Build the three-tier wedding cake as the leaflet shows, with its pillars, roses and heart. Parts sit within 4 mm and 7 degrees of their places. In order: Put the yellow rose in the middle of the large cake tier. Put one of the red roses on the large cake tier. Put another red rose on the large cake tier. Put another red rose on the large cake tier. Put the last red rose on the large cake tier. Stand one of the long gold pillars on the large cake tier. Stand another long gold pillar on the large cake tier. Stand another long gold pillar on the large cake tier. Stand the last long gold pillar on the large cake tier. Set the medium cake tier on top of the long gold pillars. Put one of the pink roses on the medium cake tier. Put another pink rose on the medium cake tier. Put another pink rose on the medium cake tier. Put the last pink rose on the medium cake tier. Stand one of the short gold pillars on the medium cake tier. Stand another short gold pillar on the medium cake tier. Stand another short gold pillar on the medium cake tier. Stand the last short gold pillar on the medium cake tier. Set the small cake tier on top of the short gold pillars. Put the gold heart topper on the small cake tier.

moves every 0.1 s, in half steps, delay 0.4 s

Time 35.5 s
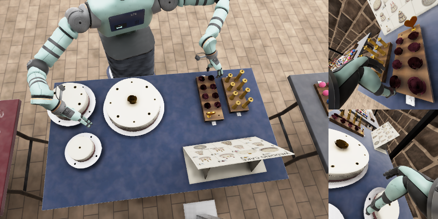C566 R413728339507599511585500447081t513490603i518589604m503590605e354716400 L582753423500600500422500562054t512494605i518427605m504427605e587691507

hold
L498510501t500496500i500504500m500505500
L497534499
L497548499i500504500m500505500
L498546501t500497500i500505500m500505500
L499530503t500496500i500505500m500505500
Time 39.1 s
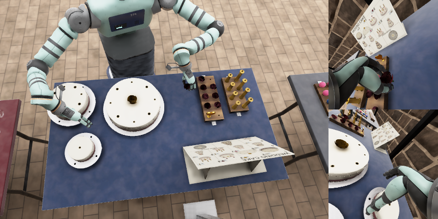C566 R412728339507599511585500447081t513490603i518589604m503590605e354716401 L537742391501600500436500577029t513483604i518441605m503442605e575709460

L417486444498512501500e429508437
L417488444498512501500
L415490445498512501500
L417490446498512501500
L417490446498512501500
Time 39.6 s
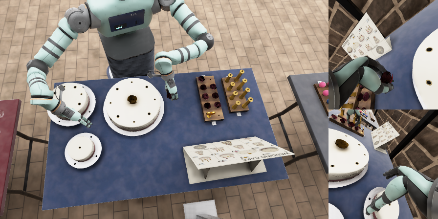C566 R412728339507599511585500447081t513490603i518589604m503590605e354716401 L513739375501600501445500584029t513483604i518441605m503442605e558709440

L417492446496512501500
L417492444497512503500
L418490443499512503500
L422492446498510501500
L443508462496508501500
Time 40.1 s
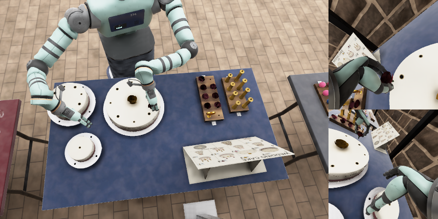C566 R412728339507599511585500447081t513490603i518589604m503590605e354716401 L489737358501600501455500589029t513483604i518441605m503442605e535707427

L466522479496506501500
L488516490
hold
Lt500493499i500504499m500502499
hold
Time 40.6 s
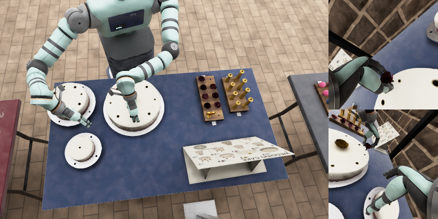C566 R412728339507599511585500447081t513490603i518589604m503590605e354716401 L470739346501600501463500593029t513483604i518441605m503442605e514703422

hold
hold
hold
L504496505
hold
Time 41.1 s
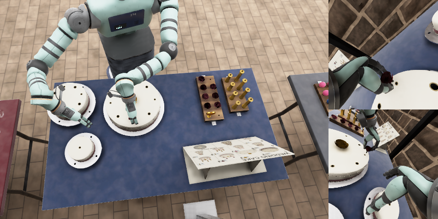C566 R412728339507599511585500447081t513490603i518589604m503590605e354716401 L470740345500600500463500593029t512483604i518441605m503442605e513703422

L501496504
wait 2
L500512506
L500526506
L502526506
L501524504
L501522504
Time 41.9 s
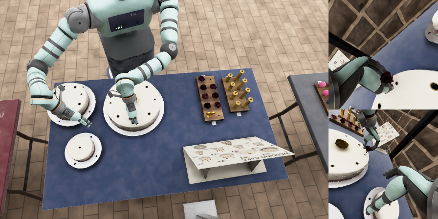C566 R412728339507599511585500447081t513490603i518589604m503590605e354716401 L470740345500600500463500593029t512483604i518441605m503441605e513704422

L501520504
L501512504
hold
hold
L501496504t501494499
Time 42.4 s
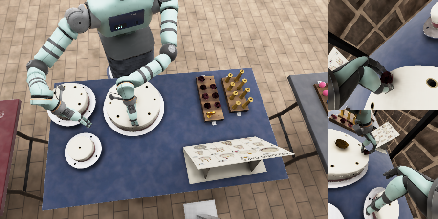C566 R412728339507599511585500447081t513490603i518589604m503590605e354716401 L470748346500600500463500593029t512483604i518441605m503441605e513708423

Lt500498500i500501500m500501500
Lt500501500i500499500m500499500
Lt500501500i500499500
Lt500502500i500498500m500498500
L501496504t500502500i500498500m500497500
Lt500506500i500494500m500493500
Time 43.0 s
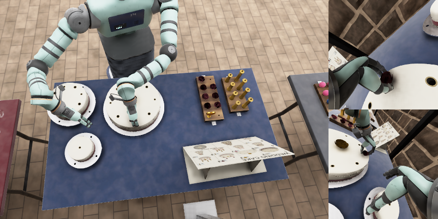C566 R412728339507599511585500447081t513490603i518589604m503590605e354716401 L470749346500600500463500593030t512484604i518440605m503441605e513708423

Lt500509500i500490500m500489500
Lt501507500
L501492504
L501470504i500498500
L507448508i500499500m500499500
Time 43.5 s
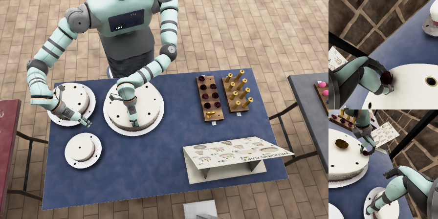C566 R412728339507599511585500447081t513490603i518589604m503590605e354716401 L470749346500600500463500593041t512488604i518435605m503435605e513708423

L533452524500496500500e539486500
L560466539500490500500e567500507
L579486549500488500500e581516516
L587502555502488499500
L590506556502486499500
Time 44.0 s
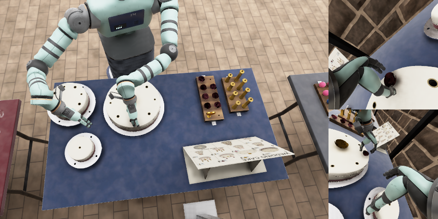C566 R412728339507599511585500447081t513490603i518589604m503590605e354716401 L471743347500600500462500593053t513494604i518428605m503428605e518705423

L588508556502486499500
L588508556502486499500
L590508556502486499500
L590508556502486499500
L588508556503486501500
